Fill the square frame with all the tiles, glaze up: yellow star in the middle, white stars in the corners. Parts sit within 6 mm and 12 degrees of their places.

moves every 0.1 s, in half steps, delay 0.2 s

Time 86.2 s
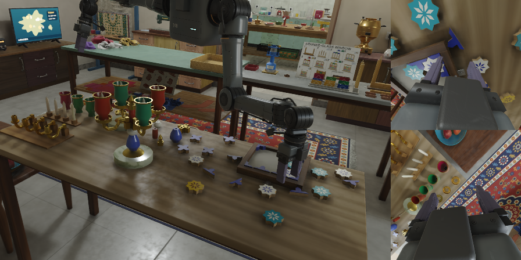C525 R357583648474595483454503589094e407520724 L583643457501600497415499447067e548601538

L452500408504526500500
L454500414502526500500
L459502422500522500500
L467508435498516500500
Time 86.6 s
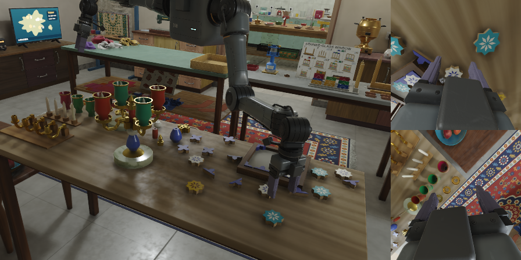C525 R357583648474595483454503589094e407520724 L573643436501600501406501466069e551593521

L476514451498508502500
L485516471
L491512484
hold
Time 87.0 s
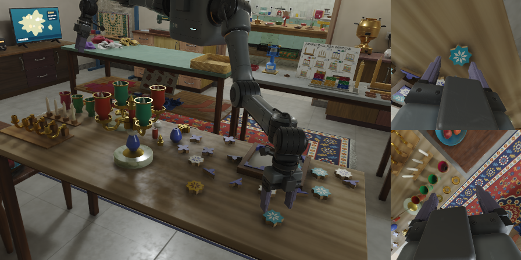C525 R357583648474595483454503589094e407520724 L566645423500600500403500476069e552586511

L498502500
hold
L500502500
hold
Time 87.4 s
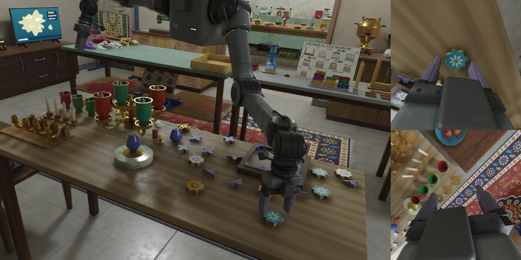C525 R357583648474595483454503589094e407520724 L566646422500600500403500475069e552585511

hold
L500508500
L498518500
L498520502
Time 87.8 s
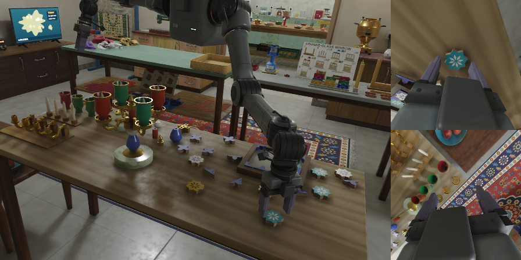C525 R357583648474595483454503589094e407520724 L566647422500600500403500475069e552585511

L500516502500502500484
hold
hold
L500500498
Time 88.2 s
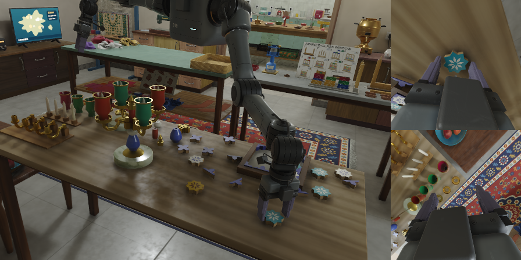C525 R357583648474595483454503589094e407520724 L565650422500600500403500476069e552585511

hold
L500500500
hold
L500500500500500500495
